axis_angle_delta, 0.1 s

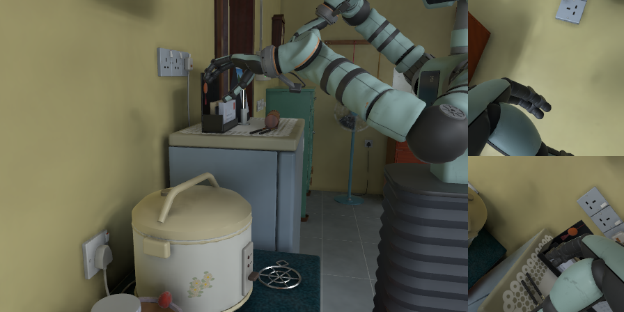R 404 38 573, 0 0 -100, 100 0 0, 81, tips 13 -10 103, 18 89 104, 3 90 105. L 575 328 502, 72 16 -67, -67 44 -61, 55, tips 13 -5 105, 18 -73 106, 4 -73 105. Camera 355 1136 527, 22 -95 -21, -97 -22 0

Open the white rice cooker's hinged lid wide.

right position: 0.0 0.0 0.2; rotation: -0.02 -0.99 0.14 0.1
left position: 0.0 0.0 -1.5; gripper: 5.5; thumb: 0.0 0.0 0.0; index: 0.0 0.0 0.0
